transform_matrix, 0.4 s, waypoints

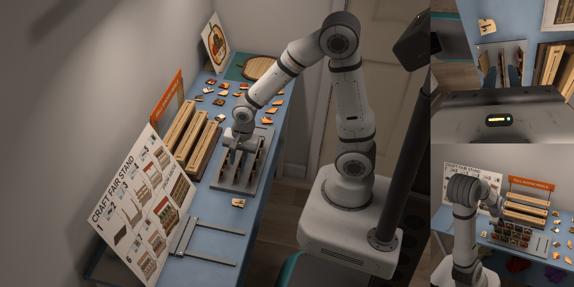R 421 42 890, 8 0 -100, 99 13 8, 26. Camera 1 1181 2010, 31 -69 -65, -92 -40 -1
matrix: -0.132 0.988 0.081 0.421 0.991 0.132 -0.001 0.042 -0.012 0.080 -0.997 0.890; gripper: 0.026

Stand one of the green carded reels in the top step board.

matrix: -0.132 0.988 0.080 0.423 0.991 0.132 0.000 0.042 -0.011 0.079 -0.997 0.859
